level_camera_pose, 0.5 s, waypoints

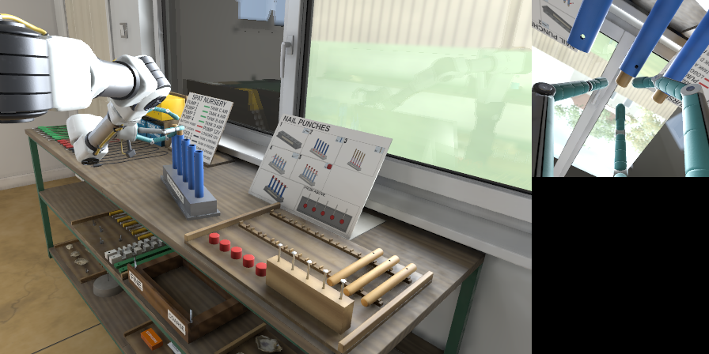R -281 288 1256, 79 6 60, -60 -1 80, 40, tips 0 -27 199, 22 13 199, -23 13 199. Base. Camera 509, 1 34 94, 100 -4 0
R430572564579506560440499580040t500500500i500500500m500500500 B500500500

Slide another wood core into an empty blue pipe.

R424568560580506560440499580040m500500501
